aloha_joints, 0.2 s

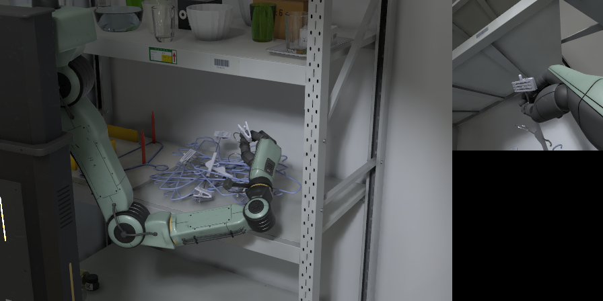R joints 71 14 90 120 -87 -25, 426 -324 244, 63 77 7, 48 -46 74, 0, tips 20 54 147, 30 63 150, 6 59 148, -14 52 67. Torso joints 497. Base. Camera -1274 -1101 901, 84 41 -35, 44 -90 -1
[1.244, 0.251, 1.568, 2.100, -1.511, -0.443, 0.00, 0.020, 0.054, 0.147, 0.030, 0.063, 0.150, 0.006, 0.059, 0.148, -0.014, 0.052, 0.067, 0.497, 0.000, 0.000, 0.000]

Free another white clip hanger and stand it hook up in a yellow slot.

[1.250, 0.238, 1.561, 2.132, -1.518, -0.457, 0.00, 0.022, 0.075, 0.137, 0.028, 0.049, 0.144, 0.006, 0.050, 0.143, -0.014, 0.052, 0.067, 0.497, 0.000, 0.000, 0.000]
